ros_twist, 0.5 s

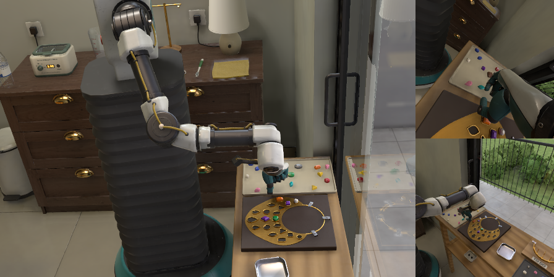R 371 -418 28, 1 -1 -100, 28 96 0, 8, tips 17 31 106, 18 64 108, 7 43 74, -10 41 65, -22 40 59. Base. Camera 147 -1714 1086, 3 84 -54, 99 -10 -10

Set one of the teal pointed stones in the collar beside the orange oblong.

twist: {linear: {x: 0.004, y: 0.039, z: -0.021}, angular: {x: 0.00, y: 0.01, z: 0.15}}
gripper: {position: 0.008}
thumb: {thumb_x: 0.000, thumb_y: 0.000, thumb_z: 0.000}
index: {index_x: 0.000, index_y: 0.000, index_z: 0.000}
middle: {middle_x: 0.000, middle_y: 0.000, middle_z: 0.000}
ring: {ring_x: 0.000, ring_y: -0.002, ring_z: 0.002}
little: {little_x: 0.002, little_y: -0.002, little_z: 0.002}
cmd_vel: {linear: {x: 0.000, y: 0.000}, angular: {z: 0.000}}
